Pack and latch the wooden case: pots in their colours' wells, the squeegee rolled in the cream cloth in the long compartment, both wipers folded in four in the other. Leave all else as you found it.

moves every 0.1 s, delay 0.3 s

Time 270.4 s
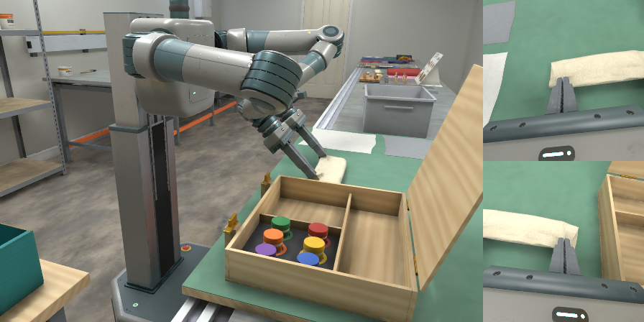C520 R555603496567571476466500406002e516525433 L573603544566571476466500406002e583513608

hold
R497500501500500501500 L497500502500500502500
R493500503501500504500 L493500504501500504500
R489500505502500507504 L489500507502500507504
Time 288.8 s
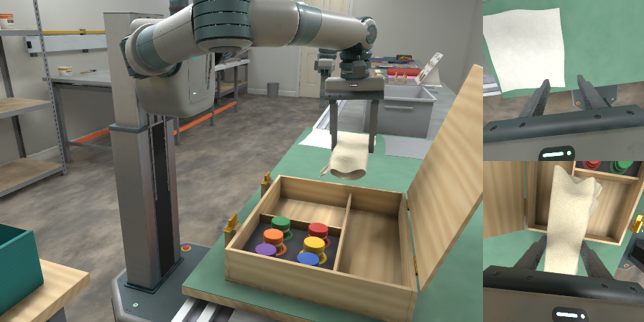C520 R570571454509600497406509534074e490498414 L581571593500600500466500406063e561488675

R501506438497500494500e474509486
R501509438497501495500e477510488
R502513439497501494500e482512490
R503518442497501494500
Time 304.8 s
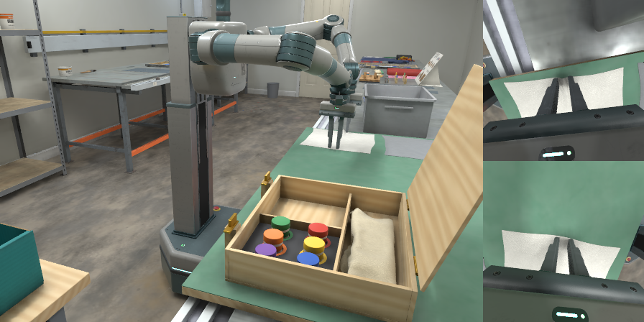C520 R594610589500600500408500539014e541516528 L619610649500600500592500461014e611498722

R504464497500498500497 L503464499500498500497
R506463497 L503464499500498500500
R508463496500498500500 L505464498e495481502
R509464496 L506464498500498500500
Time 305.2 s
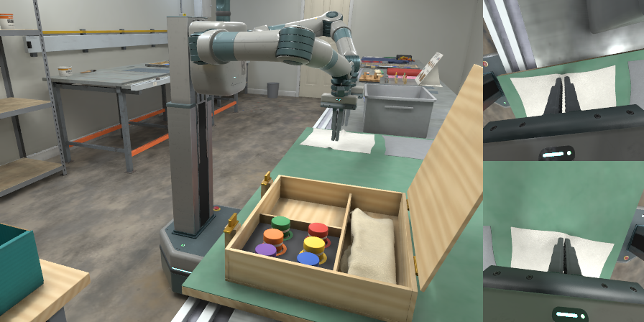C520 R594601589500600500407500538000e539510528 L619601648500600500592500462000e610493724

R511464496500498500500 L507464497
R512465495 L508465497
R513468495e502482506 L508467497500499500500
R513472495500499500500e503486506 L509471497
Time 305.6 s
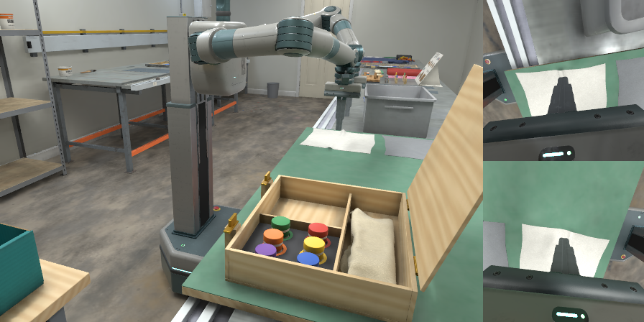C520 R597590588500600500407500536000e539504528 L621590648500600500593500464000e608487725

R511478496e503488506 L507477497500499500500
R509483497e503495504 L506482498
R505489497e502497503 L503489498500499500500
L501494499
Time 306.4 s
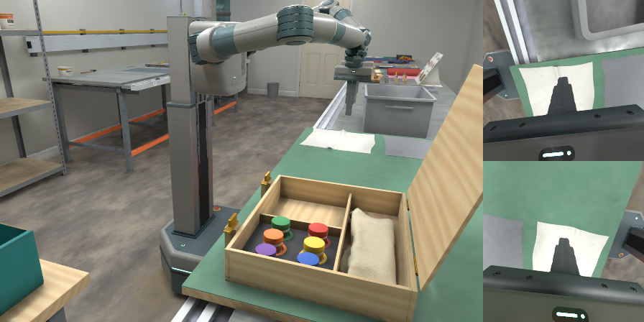C520 R603577585500600500406500535000e539498530 L625577646500600500594500466000e607482725

hold
L499499501
hold
L499499502
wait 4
R496505502500500499508 L497506501500500500508
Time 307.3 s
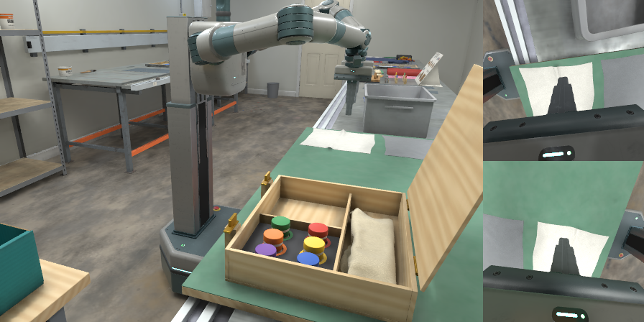C520 R603577585500600500406500535000e539498530 L625577647500600500594500466000e607482725

R493512503500500499515 L494513502500501500515
R489523505500501500500 L490523503
R485531505500502500511 L488531504500502500511e505514497
R483538506 L486538504500502500500e506517495
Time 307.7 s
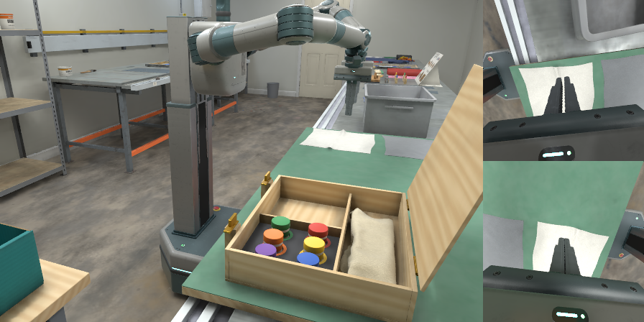C520 R602578586500600500406500535015e539499529 L625579647500600500594500466015e607483725

R483543506500502500512 L487543504500503500512
R484546506500503500500 L487547504
R486547506 L489547504500503500500
R489545504500502500500 L491545503
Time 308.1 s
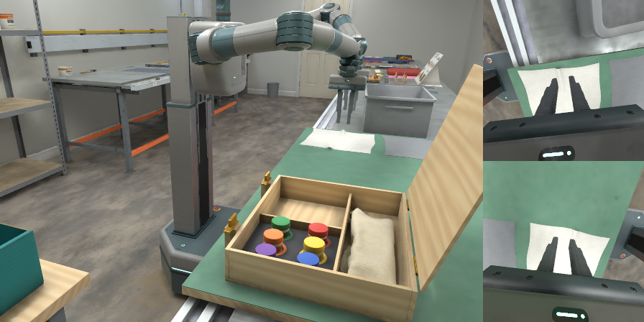C520 R598591587500600500407500536038e539504528 L621591648500600500593500463038e608487725

R491541504500502500500 L493540502
R494533502 L495533502
R497526502500501500503 L497525502500501499503e503514494
R498518501e503511502 L499517501
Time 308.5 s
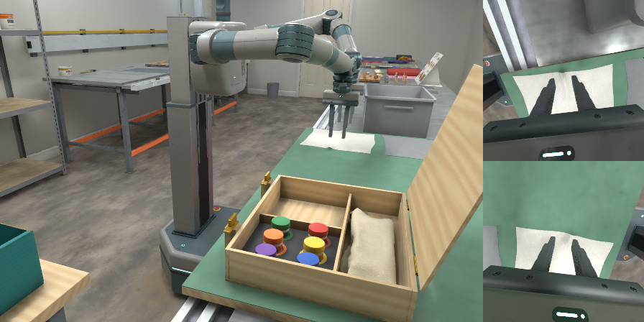C520 R594605588500600500408500539038e540512528 L618605649500600500592500461038e611495723

R499513501e503506503 L499512500
R499508500 L499509500499500500500
R499506500 L499507500
R499503500
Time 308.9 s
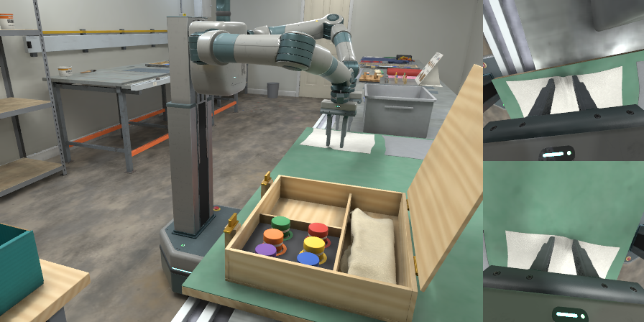C520 R594611589500600500408500539041e540516528 L618611649500600500592500460041e612499721

R499502500500500500497 L499502500500500500497
hold
hold
hold
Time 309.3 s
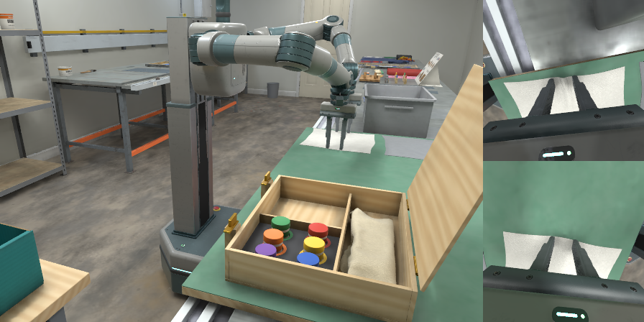C520 R594612589500600500408500539039e541517528 L618612649500600500592500461039e612500722

hold
R499502500500500500494 L499502501500500500494
hold
hold
hold
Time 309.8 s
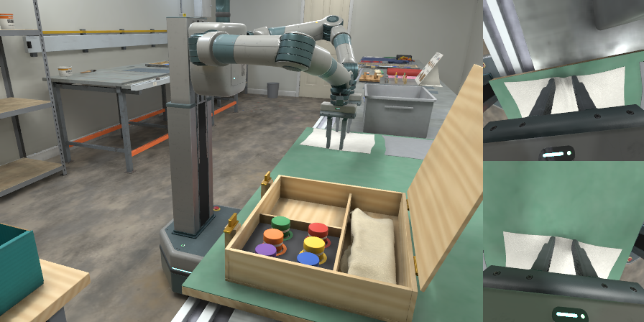C520 R594612589500600500408500539033e541517528 L618612649500600500592500461033e612500721

R499502500500500500494 L500502501500500500493
hold
hold
hold
R499502500500500500493 L499502500500500500495
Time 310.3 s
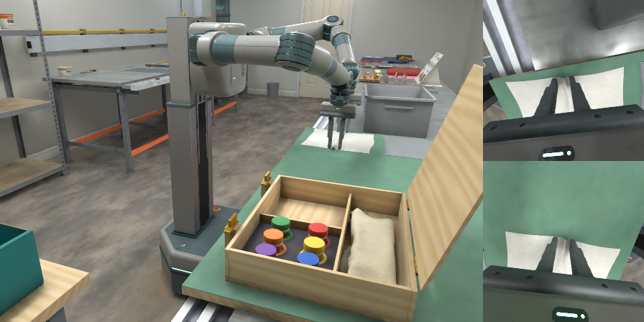C520 R594612589500600500408500539028e541517528 L618612649500600500592500461027e612500721

hold
L499502501
hold
R498502500500500500495 L499502501500500500493
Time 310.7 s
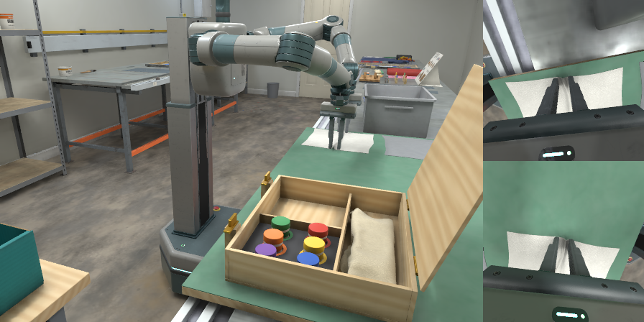C520 R594612589500600500408500539021e541517528 L618612649500600500592500461023e612500721

hold
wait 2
R499502500500500500493 L499502501500500500494
hold
hold
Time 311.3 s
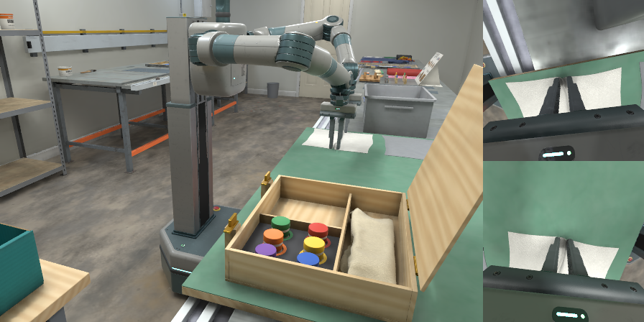C520 R594612589500600500408500539017e540517528 L618612649500600500592500461016e612500721

hold
hold
R500499500 L499499500
R499499500500500500503
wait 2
L499500500500500500503
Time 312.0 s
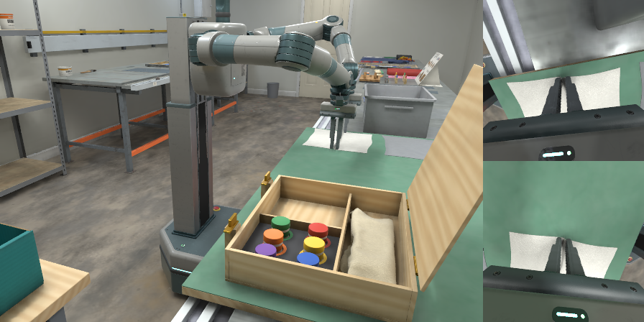C520 R594612589500600500408500539013e540517528 L618612649500600500592500461011e612500722

R499500501500500500494 L499500500500500500496
R499501501 L499501500500500500494
R499502501500500500497 L499502500
R499502500499500500497 L499502500500500500497
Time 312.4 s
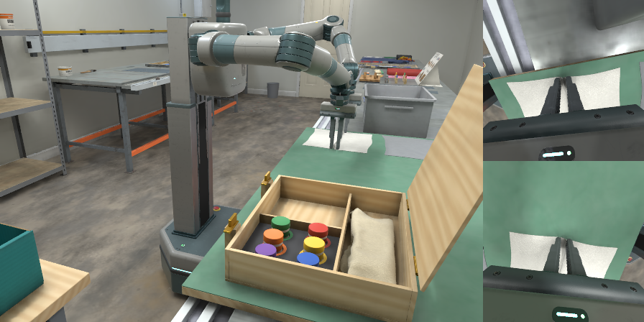C520 R594612589500600500408500539008e540517528 L618612649500600500592500461011e612500721

hold
R499502500
hold
hold
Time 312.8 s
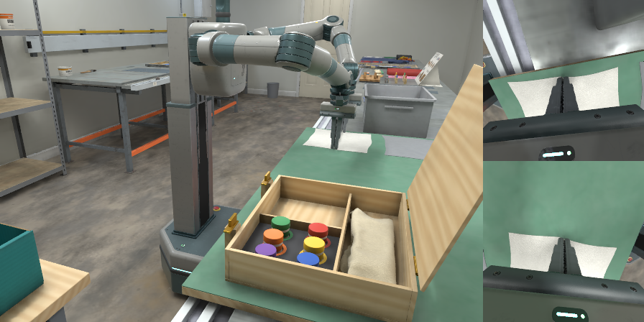C520 R594612589500600500408500539002e541517528 L618612649500600500592500461002e612500721

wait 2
R499497500 L499497500
R499491500 L499491500
R499483500500499500500 L500483500
R500475500 L500475500500499499500
R500469500 L500470500
R502465499500499500500 L501467500500498500500
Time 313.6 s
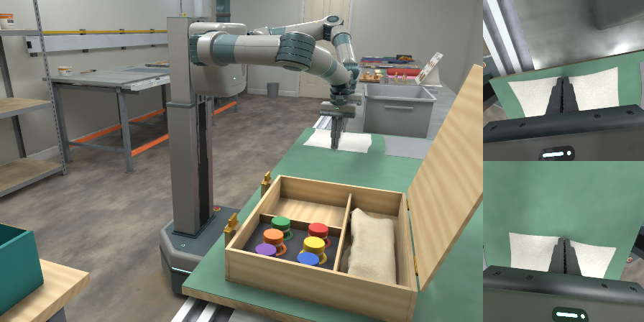C520 R594610588500600500408500539002e540516528 L618610648500600500592500461002e611499722

R503464499500498500500 L502465499
R504464498 L503464499500498500500e495481504
R506464498500498500500 L505463499500498500500e494479503
R507464497 L505463498e495482502
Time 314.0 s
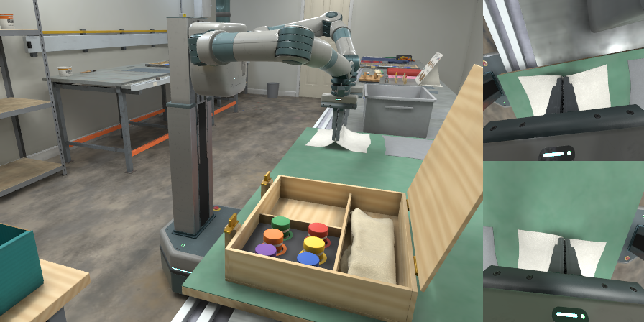C520 R595601588500600500407500538002e539511527 L619601648500600500593500462002e610494724

R509465496500498500500 L506464498500498500500e495484501
R510466496 L507466498
R511468496500498500500 L508469498
R511472496 L508472498500499500500
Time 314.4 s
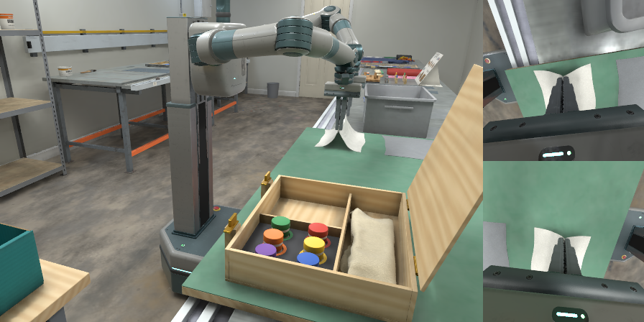C520 R597590587500600500407500536002e538505528 L620590648500600500593500464002e608488725

R509478496 L507477498
R508483497500499500500e503491505 L505483498
R504489498 L503489499
L501494499
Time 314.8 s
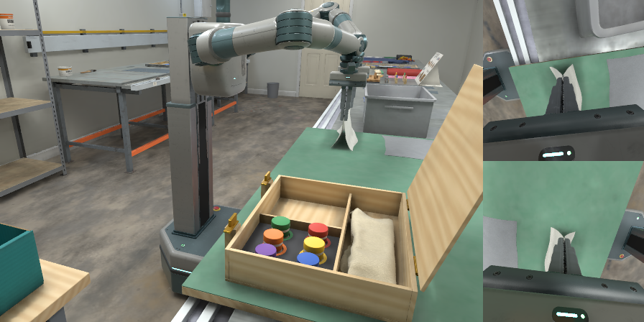C520 R601581586500600500406500535002e538501529 L623581647500600500594500465002e607484726

hold
hold
hold
hold
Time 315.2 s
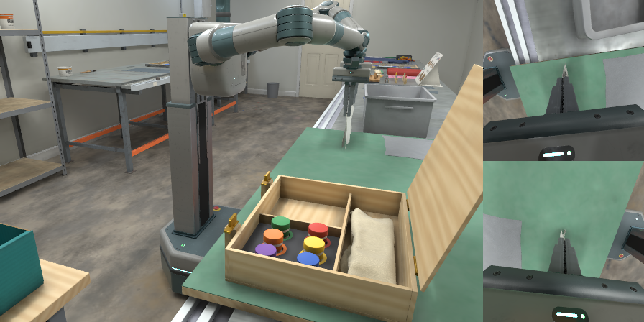C520 R602579585500600500406500534002e539499529 L624579646500600500594500465002e607483726

L499499501500499500500
hold
hold
hold
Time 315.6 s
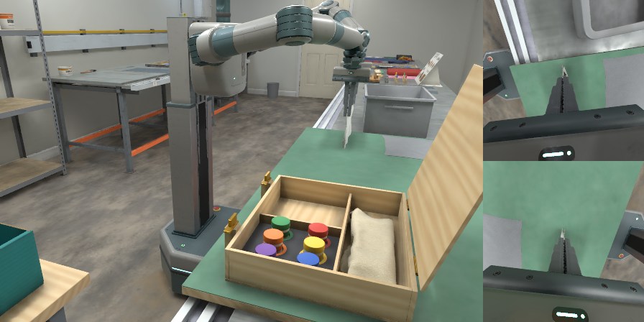C520 R602579585500600500406500534002e539499529 L624579646500600500594500465002e607483725

hold
hold
hold
hold
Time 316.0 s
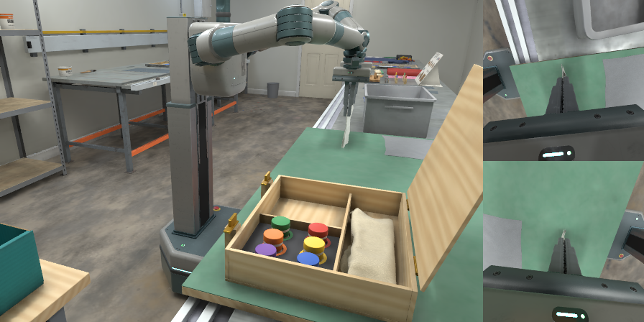C520 R602579585500600500406500534002e539499529 L624578646500600500594500466002e607483726

hold
hold
hold
hold
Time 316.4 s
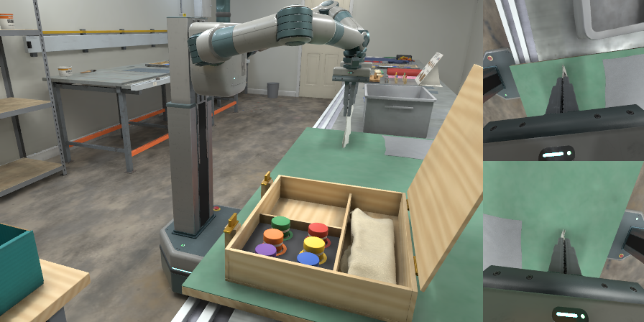C520 R602579585500600500406500534002e539499529 L624578646500600500594500466002e607483726

hold
R497500501 L497501501500500499500
R494502502499500499500 L494502502
R491504503 L491504503
R489506504499500498500 L489505504500500498500
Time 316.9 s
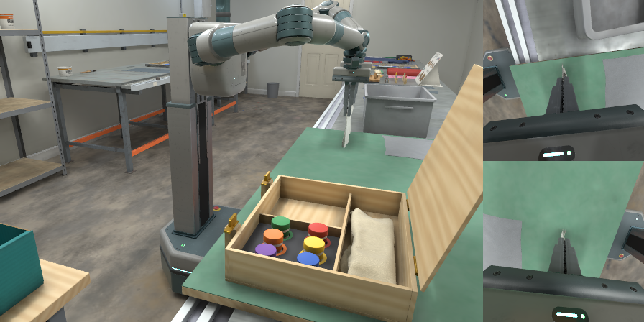C520 R602579585500600500406500534002e539499529 L624579646500600500594500466002e607483726

R487507505 L487507505499500498500
R485510506499500498500 L485509506499500497500
R484512507499500498500 L484512507
R483514507499500497500 L482514507499500497500
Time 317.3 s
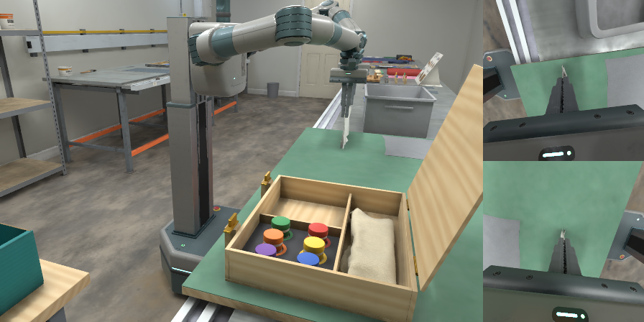C520 R599580586502600499406502534002e538499528 L621580647502600500594498466002e606483726

R481517507499500497500 L481517508499500497500e500501502
R480519507499500496500 L480519508498500496500
R478521508499500496500 L479520508498500496500
R477522509499500496500 L477522508498500496500
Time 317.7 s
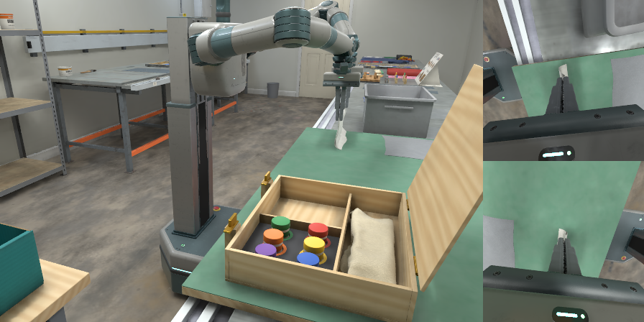C520 R594585588505600498406505534002e536501527 L616585649505600498594495466002e606483728

R476523509498500496500 L476523509498500496500
R476524509498499495500 L476525509498500496500
R475525509498499495500e500512498 L476525509498500496500e506518501
R475524510499500495500e501512498 L475525510499500496500e508526503
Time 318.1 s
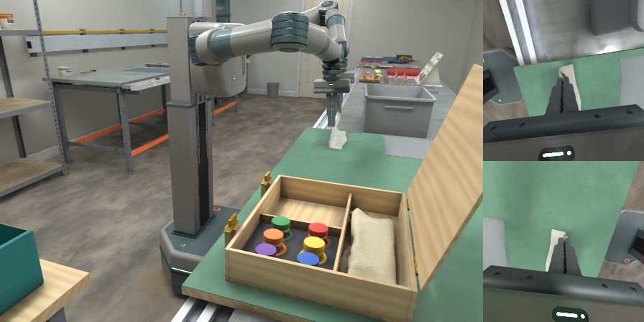C520 R587593591509599496407510534002e535504525 L609593652510599496593489466002e607484729

R475523510499500496500 L475524510499500495500e508526501
R475522510499500496500 L475522509498500495500
R475521509498500497500 L476520509498500496500
R476519509498500496500 L476518509498500496500
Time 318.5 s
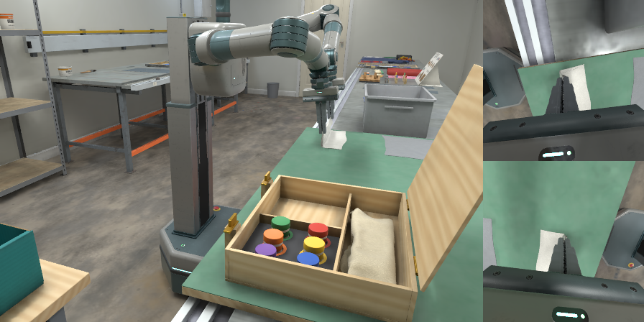C520 R580599593514599495407515534002e535507524 L603600654514599495593486466002e608490729

R478516508 L477516509
R479514508499500497500 L478514508499500497500
R480511508 L480512507
R481509507499500498500 L481510507499500498500
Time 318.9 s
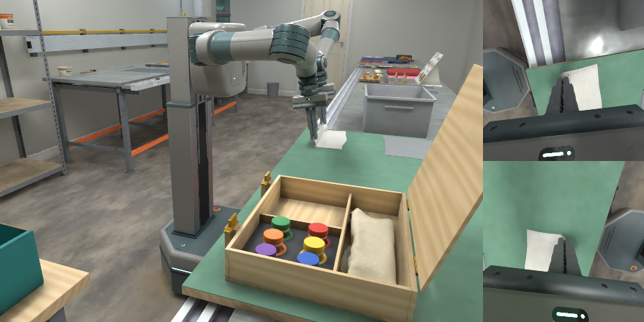C520 R572606596518598493408520533002e536512524 L595606657518598493592480466002e610496729

R483507506499500498500 L484507506
R486506505 L486505505500500498500
R490504504 L490503504e501505493
L494502503500500499500e501500497
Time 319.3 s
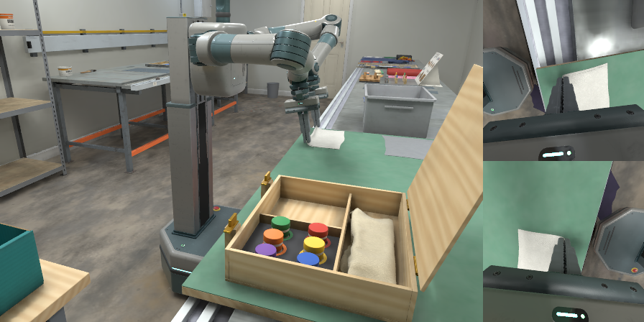C520 R568609598520598493408522533002e537516525 L590609659520598492592478467002e611500728

Le500499499
hold
hold
L499499500
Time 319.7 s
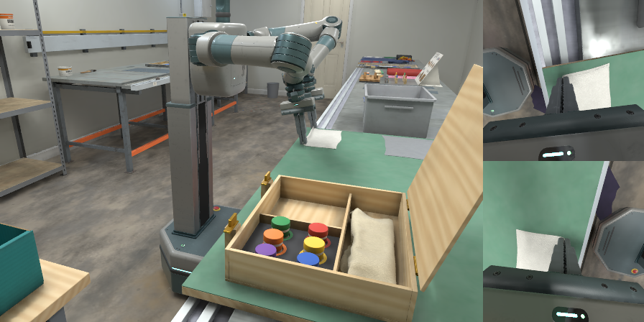C520 R565610599521598492408522533002e537518525 L587610660521597492591477467002e611501727

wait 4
R499500500
hold
hold
R499499500
hold
hold
R497499501500500500512 L497499501500500501511
R495499502501500501524 L495499502501500502524
R492498503501500503500e500496500 L492498503501500503500
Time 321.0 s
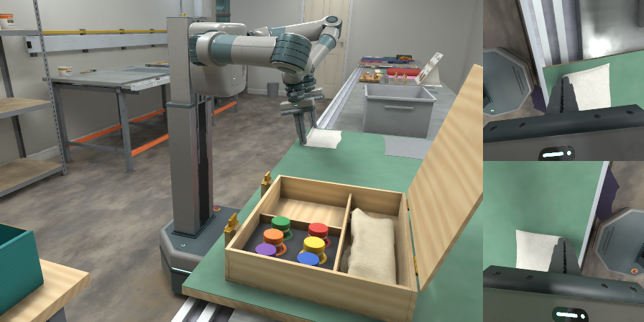C520 R565610599521598492408522533002e537518525 L587610660521597492592477467002e611501726

R490498504502500505508e500496501 L490498504502500504508
R489497504502500506500e500495501 L489497505502500505500
R488497505502500506500e499495498 L489497505502500506500
R489496505502500506500 L488496504502500506500
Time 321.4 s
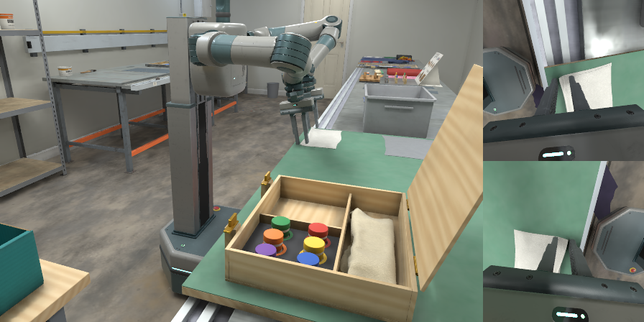C520 R563610599518598493408520533034e537517525 L586610660518598493592480466034e611500727

R489495505502500506500 L488495504502500506500
R490493504502500505500 L489493504502500505500
R492490503502500504500 L491491504502500504500
R494486502502500503500 L494486502502500504500
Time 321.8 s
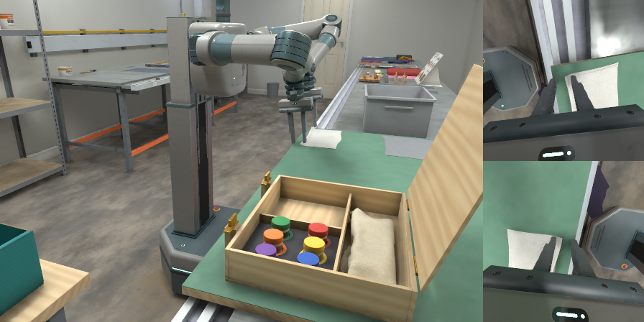C520 R560609600512599495407513534034e537516525 L582609661512599495593487466034e611499727

R497481501501500503500 L497481501
R501475499501500503500 L502475499501500503500
R507469497501500503500 L507469497501500503500e492475509
R515465495501500504500 L515465494501500504500e491472511
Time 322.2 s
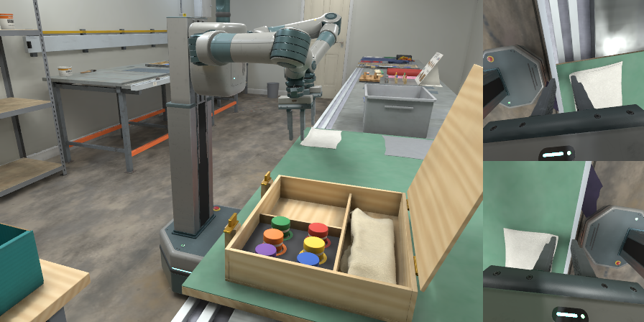C520 R558605601508600497406508534034e536513524 L580605662508600497594492466034e610496728

R522463492501500504500 L522463492502500504500
R529464489502500504500 L529464489502500505500
R533467488502500504500 L533467487
R535473487e498485502 L535473487501500503500
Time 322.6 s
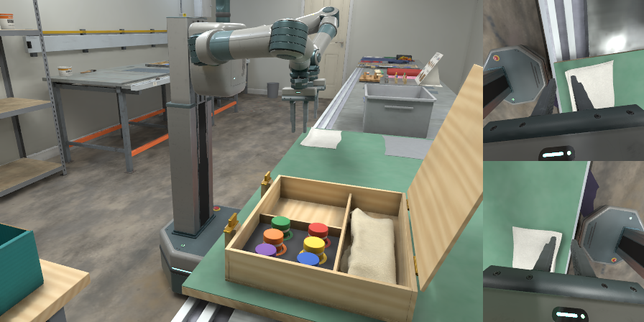C520 R562596600504600498406504534034e534506523 L584596661504600498594495466034e608488731

R533479488 L532479488
R523487491 L523487491500500501500
hold
hold
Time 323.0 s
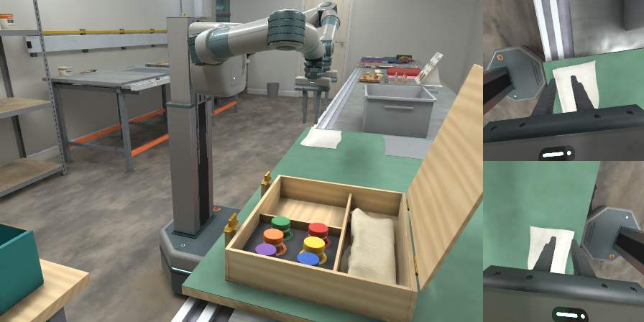C520 R573587596500600500406500534034e533501523 L595587657500600500594500466034e606484733

R501498500
R500499500500500500500 L500499500
hold
hold
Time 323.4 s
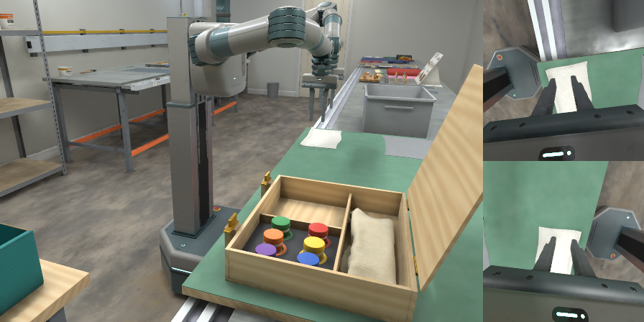C520 R576586595500600500406500534034e533500524 L598586656500600500594500466034e606484733

R508499498 L508499497
R518499494500500500497 L517500493500500500497
R533500490500500500497 L531500487e504507489
R545502486 L542502482e505509484
R554504483 L551503478e506512479
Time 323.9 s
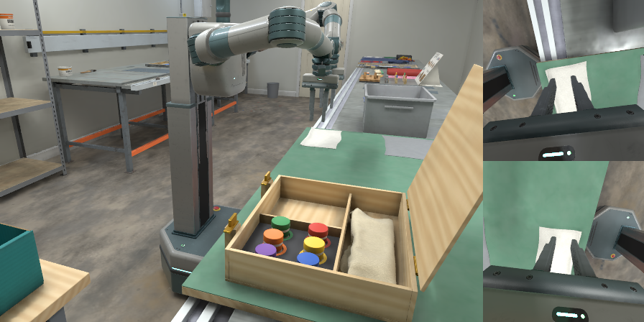C520 R577586594500600500406500534032e533500524 L599585655500600500594500466034e606484733

R560505481500500499496 L557505476500500499496e507515476
R563507480 L560506475e508519473
R565508479499500499497 L561508475500500499497e508522469
R565511479 L561511475e508525466
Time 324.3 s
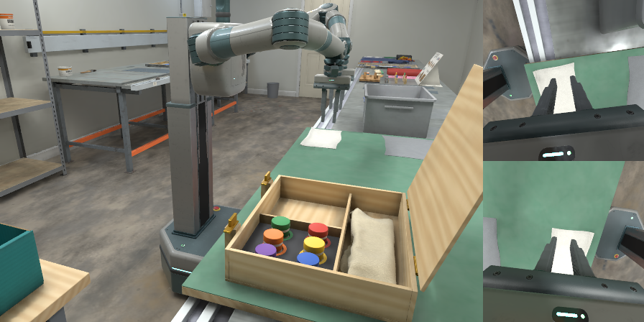C520 R591587590499600500406499534028e538503527 L612586650499600500594501466027e608487728

R564513479499500499497 L561514475500500499497e507528463
R564516479 L561517475e506531459
R562520479 L560520475
R561524480 L558525476
